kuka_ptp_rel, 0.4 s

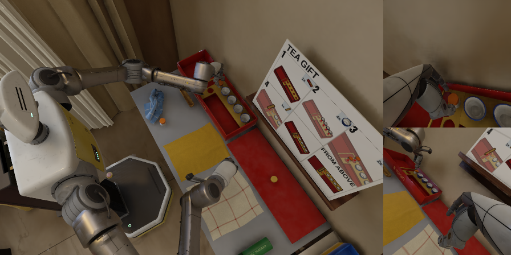R joints 33 88 -58 136 25 -40 66, 540 -307 183, 16 7 -99, 92 34 17, 35, tips 13 16 134, 16 86 136, 7 47 80, -11 43 71. L joints 51 21 -48 75 14 -87 95, 789 136 91, 12 -13 -98, -74 -67 0, 23, tips 14 -23 134, 16 -78 136, 7 -47 80, -11 -43 71. Torso joints 761. Base. Camera 364 -469 1169, 14 37 -92, 88 -48 -6

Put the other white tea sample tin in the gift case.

R: PTP_REL {A1 0.01, A2 -0.03, A3 -0.02, A4 -0.08, A5 0.04, A6 0.05, A7 -0.05}
R: GRIP(34.7)
L: PTP_REL {A1 -0.95, A2 1.42, A3 0.45, A4 6.03, A5 0.17, A6 -4.34, A7 0.63}
L: GRIP(23.4)
